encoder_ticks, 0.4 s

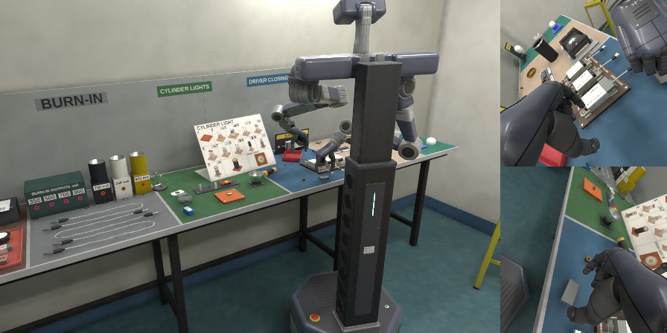R joints 76 16 -122 107 38 -71 -44, 260 37 55, 0 0 -100, -1 100 0, 41, tips 15 8 124, 15 84 125, 6 43 75, -10 40 66, -21 39 60. L joints -46 75 112 96 -47 -99 -137, 421 116 114, -2 -1 -100, -18 98 -1, 37, tips 15 -11 125, 15 -83 125, 6 -44 74, -10 -41 66, -22 -39 59. Torso joints 663. Base. Camera -1352 673 733, 92 -15 -36, -17 -98 -3
2909,2226,660,3270,2485,1242,1551,41,15,8,124,15,84,125,6,43,75,-10,40,66,-21,39,60,1523,2903,3317,3137,1516,925,490,37,15,-11,125,15,-83,125,6,-44,74,-10,-41,66,-22,-39,59,663,0,0,2048

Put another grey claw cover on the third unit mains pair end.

2912,2231,655,3269,2489,1248,1551,35,15,11,124,15,83,125,6,44,75,-10,40,67,-21,39,59,1603,2883,3280,3090,1495,880,449,38,15,-11,125,15,-83,125,7,-43,73,-10,-41,65,-21,-39,59,664,0,0,2048
